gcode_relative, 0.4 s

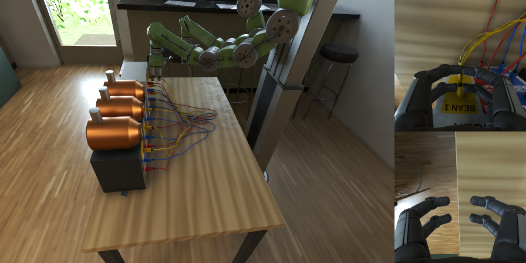R 385 -377 101, 0 0 -100, -2 100 0, 34, tips 19 -25 131, 18 25 131, -18 25 131, -18 -25 131. L 576 -105 127, 7 0 -100, -3 100 -1, 0, tips 17 8 131, 18 -4 130, -18 -11 128, -18 11 129. Base. Camera 514 970 672, -14 -74 -66, -99 13 6

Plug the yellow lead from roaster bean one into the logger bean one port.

T1 G91 G1 X0.6 Y0.1 Z-0.2
T2 G91 G1 X0.6 Y0.1 Z-0.4
M100 (base) 0.6 -0.1 0.0
